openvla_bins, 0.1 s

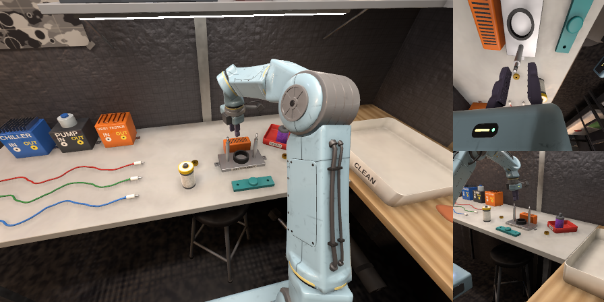R 37 -69 726, 10 73 68, 48 56 -67, 29. Base. Head -12 40. Camera 1426, 0 -77 -64

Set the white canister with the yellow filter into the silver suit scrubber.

111 135 120 127 132 134 104 128 128 128 128 128
